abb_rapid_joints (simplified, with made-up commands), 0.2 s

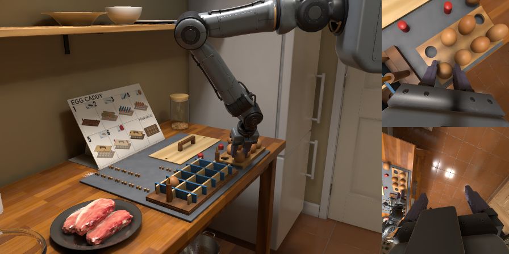R joints 153 4 -134 116 -29 43 -159, 390 -29 443, 0 0 -100, 0 -100 0, 94. L joints 3 87 -79 126 20 -45 -89, 242 411 63, 46 13 -88, 27 -96 0, 39. Torso joints 774. Base. Camera -992 520 559, 95 6 -30, 6 -100 -1
T_ROB_R: MoveAbsJ [153.2,3.6,-134.3,116.4,-29.4,42.5,-159.3], v10, fine, tool0;
T_ROB_R: g_MoveTo 94.0;
T_ROB_L: MoveAbsJ [2.6,87.0,-78.8,125.9,19.7,-44.7,-89.1], v10, fine, tool0;
T_ROB_L: g_MoveTo 39.5;
Set_torso [774.1];
Set_base [0.0,0.0,0.0];

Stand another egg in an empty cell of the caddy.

T_ROB_L: MoveAbsJ [2.7,88.1,-78.6,127.0,18.7,-45.0,-88.3], v30, fine, tool0;
T_ROB_L: g_MoveTo 34.7;
Set_base [0.1,0.1,0.0];
